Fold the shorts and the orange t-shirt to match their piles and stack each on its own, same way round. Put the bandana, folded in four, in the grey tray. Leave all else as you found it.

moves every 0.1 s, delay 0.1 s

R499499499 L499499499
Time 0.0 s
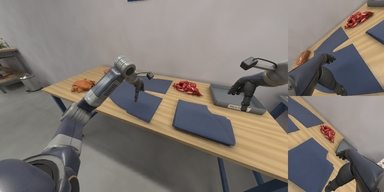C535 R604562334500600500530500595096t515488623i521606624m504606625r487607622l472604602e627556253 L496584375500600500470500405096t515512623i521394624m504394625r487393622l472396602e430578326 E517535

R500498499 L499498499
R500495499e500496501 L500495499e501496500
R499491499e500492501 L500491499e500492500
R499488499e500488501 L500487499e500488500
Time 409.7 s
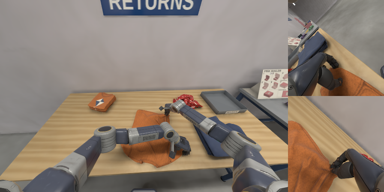C540 R552660383501600500491500600000t515539625i524548625m506549626r490543556l478542551e598600292 L561667311500600500401500514040t515480624i523426626m506426625r490460566l479461559e460606303 E500540

hold
hold
L499501499
Lt500500501
L499501499
L499502499
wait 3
Lt500494500i500507500m500505501
Lm500505500
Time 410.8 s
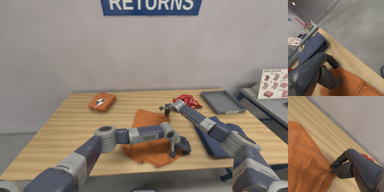C540 R552661383501600500491500600000t515539625i524548625m506549626r490543556l478542551e598600292 L561667312500600500401500514039t515480625i523426626m506426625r490460566l479461559e460606303 E500540

L499502499i500507500m500505500
L499501499t500494500i500507500m500506500
Lt500494500i500507500
Lt500493500i500507500m500506500
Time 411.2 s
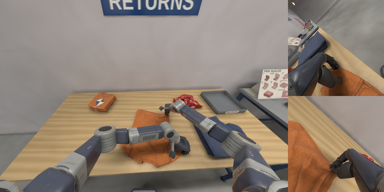C540 R552661383501600500491500600000t515539625i524548625m506549626r490543556l478542551e598600292 L561667312500600500401500514026t515475625i523436626m506433626r490460566l479461559e460606303 E500540

R499499499 L499502498t500493499i500507499m500506499
Lt500493499i500507499m500506499
Lt500493500i500507500m500505500
Li500505500m500504500
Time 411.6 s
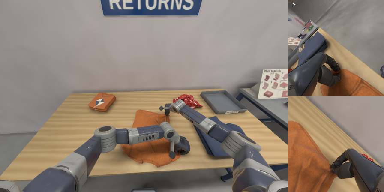C540 R552660383501600500491500600000t515539625i524548625m506549626r490543556l478542551e598600292 L561667312500600500401500514011t514469624i524445625m506441625r490460566l479461559e460606303 E500540

Lt501494499i500506499m500505500
Lt501492499i500506498m500505500
Lm500505500
Lm500505500
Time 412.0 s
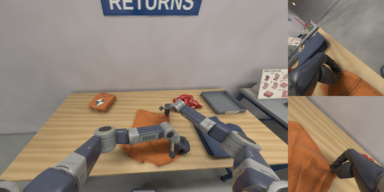C540 R552661383501600500491500600000t515539625i524548625m506549626r490543556l478542551e598600292 L561667312500600500401500514000t515463625i524451625m506446625r490460566l479461559e460606303 E500540

Lt500500499m500505500
Li499502500m500506500
Lt502482494i497505498m499507496r500500499l500500499
Lt504467486i496512494m498512491r500500497l500500497
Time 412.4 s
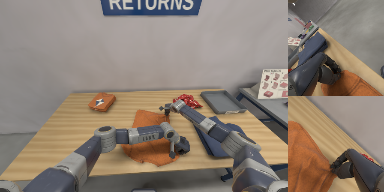C540 R552661383501600500491500600000t515539625i524548625m506549626r490543556l478542551e598600292 L561667312501600500401501514000t514465624i524452625m507451626r490460566l479461559e460606303 E500540

L498502499t507456476i494517490m498517487l501500497
L499502499i493516491r500500497
Lt506460477i493514492r500500497l501499498
Li493516492l500500498
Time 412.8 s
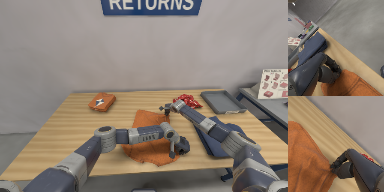C540 R552660383501600500491500600000t515539625i524548625m506549626r490543556l478542551e598600292 L561668312500600500401500514000t514460624i524453624m506450625r490460562l479461556e460606303 E500540

L499502499i494517491r500500497l500500498
Lm499519488l500500498
Lr500499497l500499498
Ll500499498
L499503499r499499498
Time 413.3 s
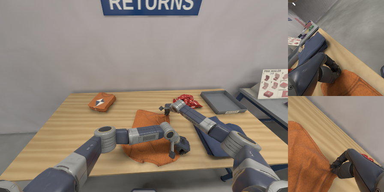C540 R552660383501600500491500600000t515539625i524548625m506549626r490543556l478542551e598600292 L561668312501600500401501514000t514459624i523453625m506449625r491459558l479460553e460606303 E500540

Lr499499499l500499499
L499502499
Lr500499499l500499499
Lr500499499
Lr500499499
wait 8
R499498500 L498497499
R499496500500501500500 L497491499500500499500
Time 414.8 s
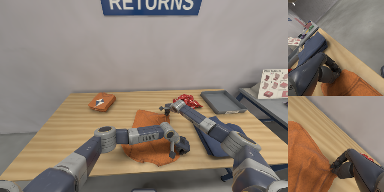C540 R552660383501600500491500600000t515539625i524548625m506549626r490543556l478542551e598600292 L561667312500600500401500514000t514459624i523453625m506449625r490457556l478458551e460606303 E500540

R499494500 L495484500499500497500
R498492500501501500500 L492479500499501497500
R498491501501502500500 L490478499500501497500
R498492501500502500500 L490480500500500496500
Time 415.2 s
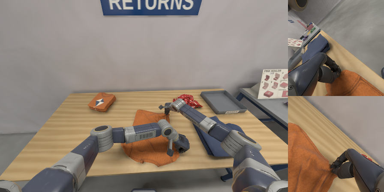C540 R551658384500600500493500600000t515539625i524548625m506549626r490543556l478542551e598599292 L559660312504600499401504515000t514459624i523453625m506449625r490457556l478458551e456606303 E500540

R498492501 L489483501499500496500
R498492501500501500500 L488484501499500496500e484499500
R496490501500502500500 L485485501499500496500e481500499
R495489501500502500500 L483486501499500495500e479503496
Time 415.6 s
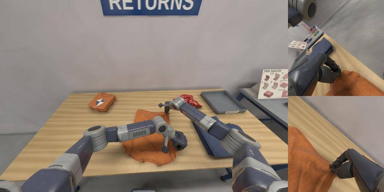C540 R551655385500600500495500600000t515539625i524548625m506549626r490543556l478542551e598598294 L554653312510599498402510514000t514459624i523453625m506449625r490457556l478458551e449606304 E500540

R493489502500502499500 L481487501499500495500
R491490502 L479487502499500495500
R491491501500502500500 L477489502499500495500
R491492501 L477492502499500495500
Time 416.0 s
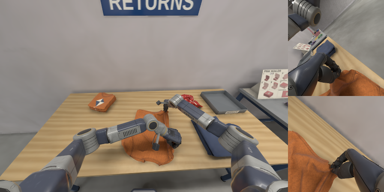C540 R548651386501600500498500600000t515539625i524548625m506549626r490543556l478542551e596597296 L546648314518598497403518514000t514459624i523453624m506449625r490457556l478458551e439608301 E500540

R490494501500502500500 L478495502499500495500
R490497501 L479498502499500495500
R488499501500502500500 L479502502499500495500e481509485
R487501501501502500500 L478504502499500495500e482509483
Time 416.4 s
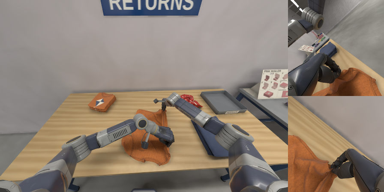C540 R544649387500600500501500600000t515539625i524548625m506548625r490543556l478542551e594596298 L537646315526597496404526513000t514459624i523453624m506449625r490457556l478458551e430612295 E500540

R485502501501502500500 L478506502499501495500e484511480
R484502501500502500500 L478508502500501495500e487511479
R485502501500502500500 L479509502500500495500e489511479
R486503501500502500500 L480509501499500495500e491510480
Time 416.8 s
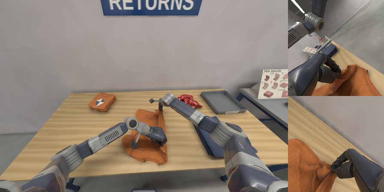C540 R538650388500600500504500600000t515539625i524548625m506548625r490543556l478542551e589596301 L528649316533594495407534514000t514459624i523453624m506449625r490457556l478458551e423617286 E500540

R486505500500502500500 L481511501499500496500e493508483
R487507500 L483511501
R487511500500501500500 L484512501500500499500
R487514501 L484514502499500498500
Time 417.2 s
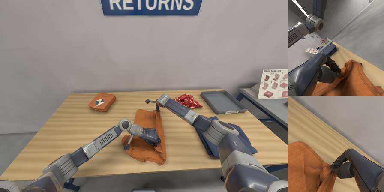C540 R532653388500600500506500600000t515539625i524548625m506548625r490543556l478542551e585596303 L521654317538592495409539513000t514459624i523453624m506449625r490457556l478458551e419621278 E500540

R488516501501501500500e486502505 L484516501499500498500
R489517501501502500500 L486516501500500498500
R491514500 L489514500
R493511499 L492510500
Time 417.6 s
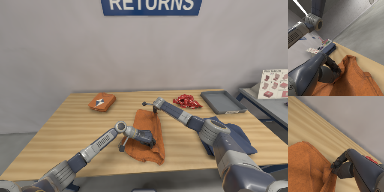C540 R527660389500600500509500600000t515539625i524548625m506548625r490543556l478542551e579598305 L514660318541591494410542513000t514459624i523453624m506449625r490457556l478458551e419624271 E500540

R497505499 L496505500
R499501499
hold
hold
hold
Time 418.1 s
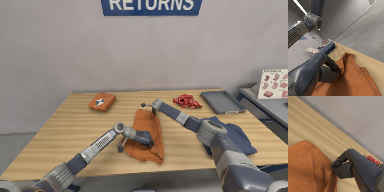C540 R525663389500600500509500600000t515539625i524548625m506548625r490543556l478542551e576599305 L513663318541591494410541513000t514459624i523453624m506449625r490457556l478458551e419624270 E500540

hold
R501499499 L501500499
L501500499500500499500
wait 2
R504495499
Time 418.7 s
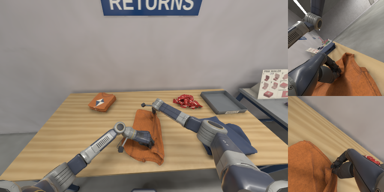C540 R525663389500600500509500600000t515539625i524548625m506548625r490543556l478542551e577599305 L513663318542591494410542513000t514459624i523453624m506449625r490457556l478458551e419625270 E500540

R507490498
R512484497
R516482497
R518486497
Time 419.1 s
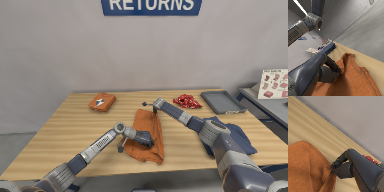C540 R528659389500600500509500600000t515539625i524548625m506548625r490543556l478542551e580598304 L513663318542591494410542513000t514459624i523453624m506449625r490457556l478458551e419625270 E500540

R518491496
R520496495e514498495
R522499495e515498494
R523501495
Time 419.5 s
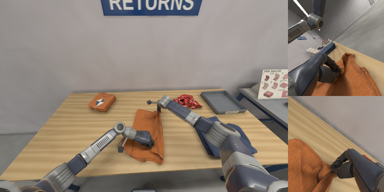C540 R536655388500600500509500600000t515539625i524548625m506548625r490543556l478542551e587597302 L513663318542591494410542513000t514459624i523453624m506449625r490457556l478458551e419625270 E500540

R523502494
R521504494
R519506494
R517511494
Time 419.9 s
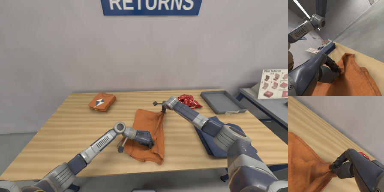C540 R546656386500600500509500600000t515539625i524548625m506548625r490543556l478542551e593598297 L513663318542591494410542513000t514459624i523453624m506449625r490457556l478458551e419625270 E500540

R515515495
R511514496
R508511497
hold
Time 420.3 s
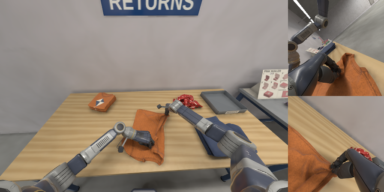C540 R553661384500600500509500600000t515539625i524548625m506548625r490543556l478542551e596601293 L513663318542591494410542513000t514459624i523453624m506449625r490457556l478458551e419625270 E500540

R501501499
hold
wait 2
Rt505535481i494486493m498486490r500500501l500500501
Rt502510494i499504499m500504497r500499504l501499503
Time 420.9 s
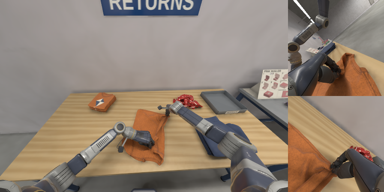C540 R554663384500600500509500600000t515539625i524548625m506548625r490543556l478542551e596602292 L513663318542591494410542513000t514459624i523453624m506449625r490457556l478458551e419625270 E500540

Rt500486499i500521501m500517499r500498508l501498507
Rt500478500i500527501m500521500r500499505l500499504
Rt500475501i500521500m500523501l500499502
Rt500488500i499510499m500512501r500500502l500500502
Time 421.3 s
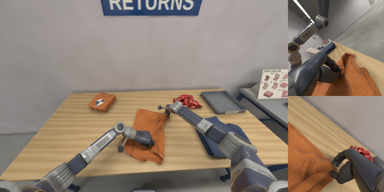C540 R554663384500600500509500600030t515525624i525571626m506568625r490541563l478540556e596602292 L513663318542591494410542513000t514459624i523453624m506449625r490457556l478458551e419625270 E500540

Rt500497500i499502499
Ri499500500
Rm500499500r500500502l500500501
hold
Rr500499501
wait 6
R500491498500504500500e500495504
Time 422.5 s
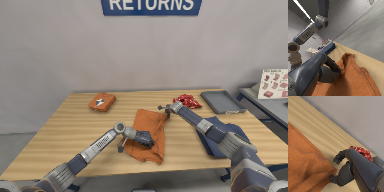C540 R554663384500600500509500600042t515518624i524575625m506575625r490540566l478540559e596602292 L513663318542591494410542513000t514459624i523453624m506449625r490457556l478458551e419625270 E500540

R500482498500508500500e501492505
R501476497500511500500e500492506
R500476496500514500500
R500483497500516499500
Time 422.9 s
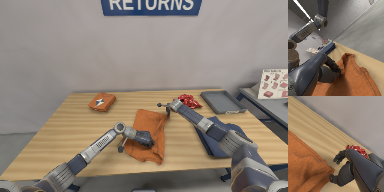C540 R554657383500600500519500598042t515518624i524575625m506575625r490540566l478540559e597600294 L513663318542591494410542513000t514459624i523453624m506449625r490457556l478458551e419625270 E500540

R500492496500516499500
R501496496500516500500
R501497496500517500500
R501498497500517500500
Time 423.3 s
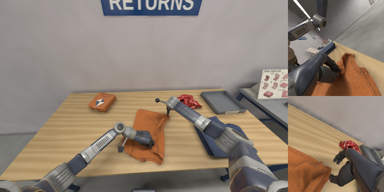C540 R554652382500600501542499591042t515518624i524575625m506575625r490540566l478540559e594600296 L513663318542591494410542513000t514459624i523453624m506449625r490457556l478458551e419625270 E500540

R501498497500517500500e489497509
R501498496500517500500
R501497496500516500500
R502498496500516500500
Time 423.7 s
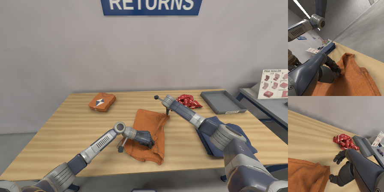C540 R555651381500600501564499577042t515518624i524575625m506575625r490540566l478540559e589599299 L513663318542591494410542513000t514459624i523453624m506449625r490457556l478458551e419625270 E500540

R501498497500517500500
R501498497500517499500
R501498496500516499500
R501499496500516500500
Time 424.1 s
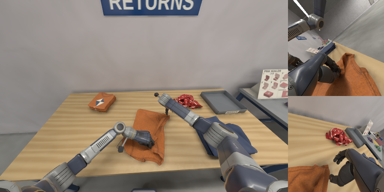C540 R556651380500600501581499558042t515518624i524575625m506575625r490540566l478540559e583599302 L513663318542591494410542513000t514459624i523453624m506449625r490457556l478458551e419625270 E500540

R502499497500516500500e486494509
R501499497500513500500
R501499497500509500500
R500499498500505500500
